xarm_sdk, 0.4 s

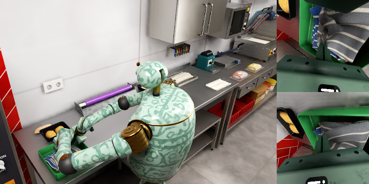R 551 43 83, 52 5 -85, -82 29 -49, 3. L 569 155 83, 45 -10 -89, -83 30 -46, 2. Base. Camera -271 948 1105, 33 -81 -48, -92 -39 3
right.set_servo_cartesian([551.5, 43.4, 83.2, -150.2, 10.9, -103.1])
right.set_gripper_position(21)
left.set_servo_cartesian([569.2, 154.5, 82.9, -152.5, 3.0, -108.3])
left.set_gripper_position(17)
base.move(0.0, 0.0, 0.0)

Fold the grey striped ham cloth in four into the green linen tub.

right.set_servo_cartesian([551.9, 43.5, 79.5, -150.2, 10.9, -103.1])
right.set_gripper_position(4)
left.set_servo_cartesian([570.3, 154.5, 79.7, -152.4, 3.0, -108.2])
left.set_gripper_position(6)
base.move(-0.1, 0.0, 0.0)
